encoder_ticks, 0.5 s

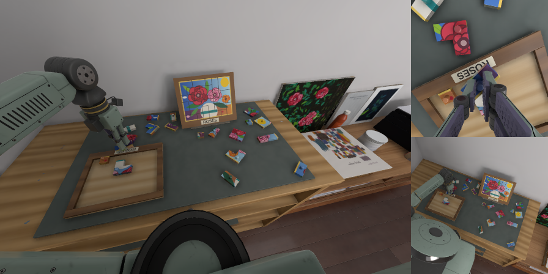R joints -88 111 78 108 66 94 1, 616 219 87, 0 0 -100, -42 -91 0, 9. Torso joints 607. Base. Camera 234 -16 466, 67 -14 -73, -20 -98 0
1049,3316,2936,3278,2800,3115,2065,9,607,0,0,2048

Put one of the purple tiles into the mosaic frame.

1034,3307,2884,3398,2778,3114,1484,0,607,0,0,2048
